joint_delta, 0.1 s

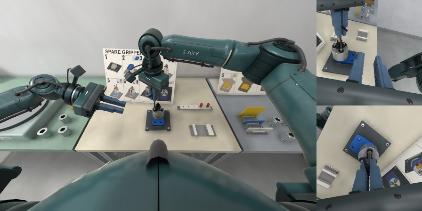R joints 95 11 -87 90 -86 94 119, 435 19 1028, 0 0 -100, 65 76 0, 4. L joints 53 75 -58 124 -42 50 -67, 351 131 1062, -2 -92 -39, -100 2 0, 20. Torso joints 415. Base. Head 0 48. Camera 108 0 1341, 67 0 -74, 0 -100 0

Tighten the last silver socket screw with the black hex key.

R494504508503495507197496 B500500500 E500500
